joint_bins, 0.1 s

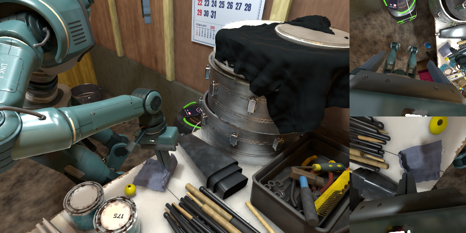R joints 12 79 -35 124 -124 74 -16, 348 -374 52, 17 -10 -98, -85 49 -20, 2. L joints 120 16 -86 98 -60 97 -94, 353 -1 387, 0 0 -100, 0 -100 0, 110. Torso joints 370. Camera 303 -801 516, 14 81 -57, 98 -19 -2

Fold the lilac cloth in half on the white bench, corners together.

123 132 126 136 122 126 137 4 128 128 128 128 128 128 128 255 128
